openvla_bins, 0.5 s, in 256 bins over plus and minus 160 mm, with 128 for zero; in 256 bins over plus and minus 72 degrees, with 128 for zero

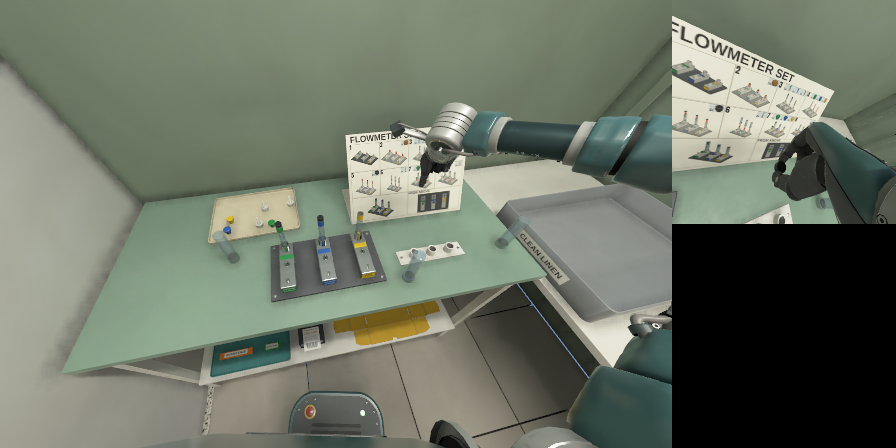R 245 -124 629, 0 65 76, 43 -69 58, 5, tips 15 33 124, 15 61 125, 7 45 64, -10 42 57, -22 41 52. Base. Camera 1476, 0 -64 -77

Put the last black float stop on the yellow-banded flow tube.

122 123 118 128 130 131 0 128 128 128 128 128 128 128 128 128 128 128 128 128 128 128 128 128 128
